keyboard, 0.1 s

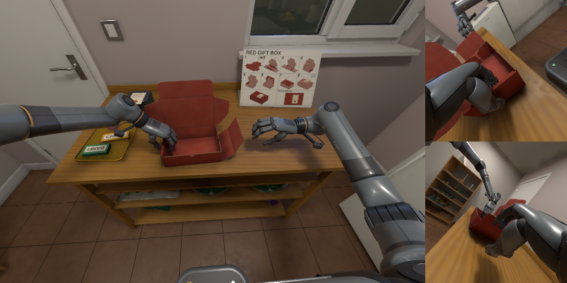R 194 463 445, -67 74 3, -74 -67 4, 52, tips 17 13 124, 27 81 125, 6 81 125, -16 81 121. L -200 506 436, 0 100 0, -100 0 -3, 27, tips 17 -25 123, 25 -68 125, 6 -68 125, -14 -68 121. Base. Head -4 47. Camera 1405, 0 73 68, 100 0 0

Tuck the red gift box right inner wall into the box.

L> r2 z2 thumb 0 1 0 index 0 -2 0 middle 0 -2 0 ring 0 -1 0
